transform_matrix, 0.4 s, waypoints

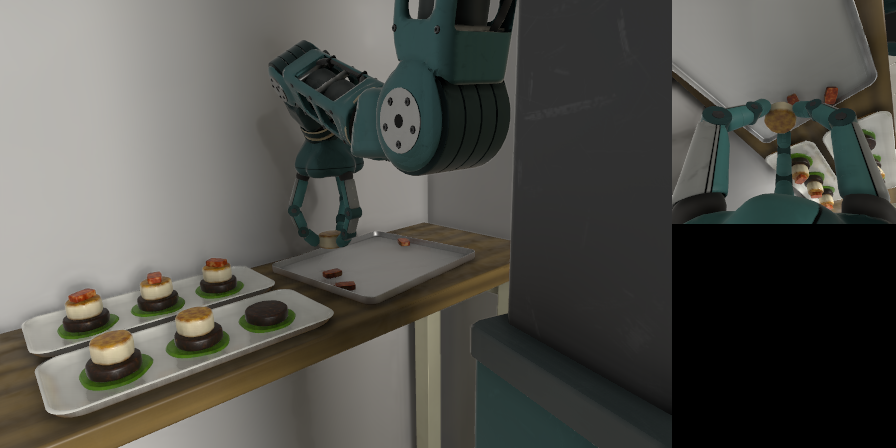R 429 -4 64, 0 -1 -100, -70 71 -1, 34, tips 0 -27 152, 18 10 152, -25 14 152. Base. Camera -237 245 255, 91 -35 -24, -37 -93 -5
matrix: -0.715 -0.699 0.002 0.429 -0.699 0.715 -0.006 -0.004 0.003 -0.006 -1.000 0.064; gripper: 0.034; thumb: 0.000 -0.027 0.152; index: 0.018 0.010 0.152; middle: -0.025 0.014 0.152
base: 0.000 0.000 0.000

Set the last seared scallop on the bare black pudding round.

matrix: -0.663 -0.749 0.001 0.345 -0.749 0.663 -0.003 0.085 0.001 -0.003 -1.000 0.064; gripper: 0.019; thumb: 0.000 -0.023 0.151; index: 0.016 0.008 0.151; middle: -0.021 0.010 0.151
